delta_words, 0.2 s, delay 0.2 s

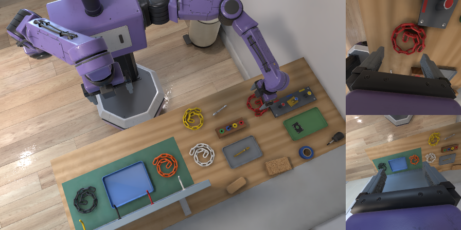R -164 702 277, 0 100 0, 94 0 34, 94. L 425 1161 437, -2 100 1, 34 2 -94, 94. Camera 1994, 1 96 29, 100 -1 0

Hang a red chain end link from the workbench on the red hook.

R near 1 L right 6 down 2 away 2 tipnear 1 cw 1 tipright 1
